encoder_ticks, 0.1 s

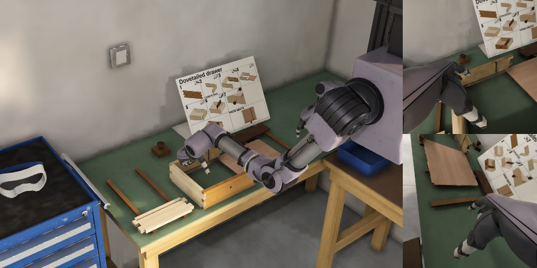R joints 21 14 70 32 -72 -47, 538 -340 65, -13 -11 -99, 77 62 -17, 64, tips 15 -7 124, 25 100 125, 5 43 74, -11 40 66, -27 38 60. L joints 25 1 69 20 -58 1, 625 207 108, -2 -34 -94, -100 2 1, 71, tips 15 12 123, 26 -104 125, 5 -44 74, -11 -40 66, -27 -38 59. Torso joints 575. Base. Camera -591 1200 1281, 64 -53 -55, -64 -77 1
2290,2203,2842,2413,1226,1518,64,15,-7,124,25,100,125,5,43,74,-11,40,66,-27,38,60,2333,2058,2831,2281,1391,2054,71,15,12,123,26,-104,125,5,-44,74,-11,-40,66,-27,-38,59,575,0,0,2048

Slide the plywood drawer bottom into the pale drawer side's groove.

2290,2207,2843,2415,1226,1518,64,16,-8,124,26,100,125,5,43,75,-11,39,66,-27,38,60,2332,2056,2831,2279,1392,2055,71,15,12,123,26,-105,125,5,-44,74,-11,-40,65,-27,-38,59,575,3,45,2066
